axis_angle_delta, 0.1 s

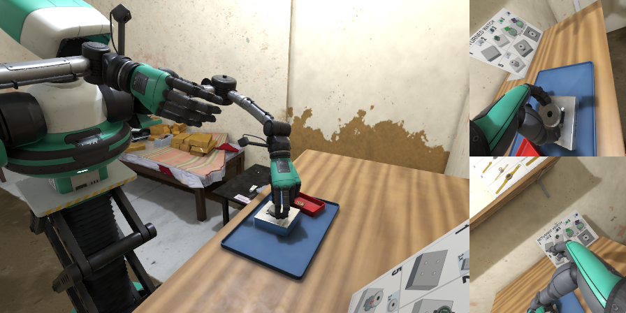R 450 116 399, 43 83 -35, 88 -48 -6, 96, tips 15 -12 123, 21 106 124, 4 106 125, -13 107 122, -28 104 102. L 481 330 54, -1 1 -100, -73 68 1, 58, tips 15 -10 124, 24 -83 125, 6 -83 125, -10 -40 64, -21 -39 57. Base. Camera 851 -250 502, -62 68 -39, 75 66 -3

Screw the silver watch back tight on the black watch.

right position: 0.0 0.0 0.0
left position: 0.0 -0.1 0.0; rotation: 0.02 -0.02 1.00 21.0; thumb: -0.1 0.0 0.0; index: 0.0 0.1 0.0; middle: 0.0 0.0 0.0; ring: 0.0 0.0 0.2; little: 0.1 0.0 0.2
base: 0.0 0.0 0.0
